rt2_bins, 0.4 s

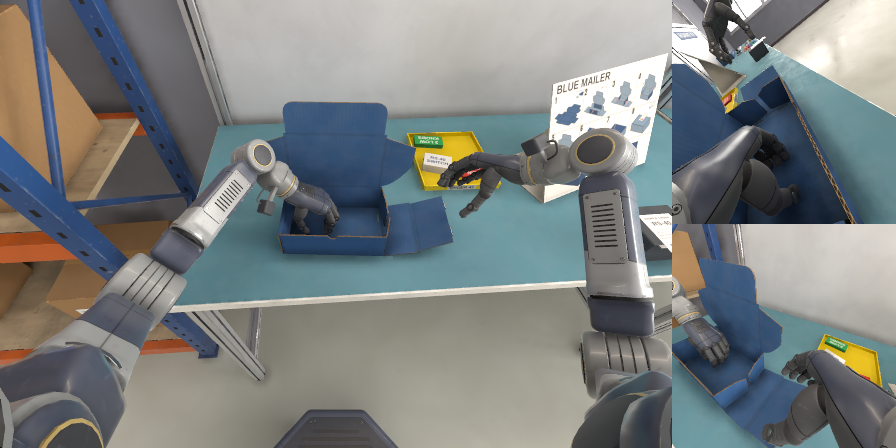R 536 -246 1058, -13 51 -85, 97 26 0, 74, tips 15 3 124, 21 90 125, 4 93 125, -13 93 122, -28 90 109. L 555 50 917, -6 -1 -100, -6 100 -1, 36, tips 15 -21 124, 21 -73 125, 4 -72 125, -13 -73 121, -27 -74 109. Base. Head 0 52. Camera 105 0 1508, 62 0 -78, 0 -100 0

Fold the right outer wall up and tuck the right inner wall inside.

0 130 87 90 119 126 137 109 128 133 128 128 124 128 128 126 128 128 124 128 128 126 128 128 128 128 128 128 128 153 128 128 128 128 128 128 128 128 128 128 128 128 128 128 128 128 128 128 128 128
